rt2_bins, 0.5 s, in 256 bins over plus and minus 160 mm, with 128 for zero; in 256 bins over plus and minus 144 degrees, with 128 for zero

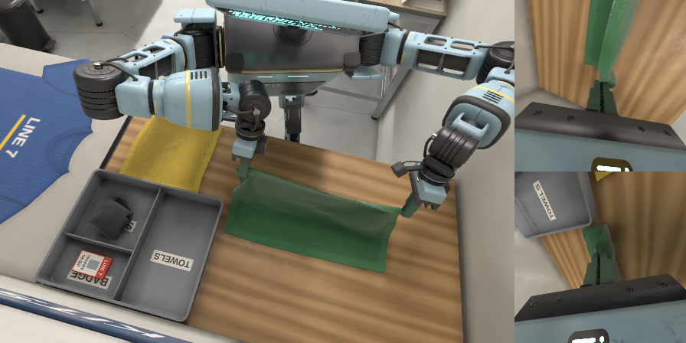R 423 -137 970, 33 -11 -94, -89 31 -34, 3. L 557 267 969, 33 -12 -94, -89 30 -35, 3. Base. Camera 802 -164 1698, -46 8 -89, 7 100 5

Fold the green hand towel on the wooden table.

0 65 151 59 131 137 128 254 66 150 59 131 138 128 255 128 128 128
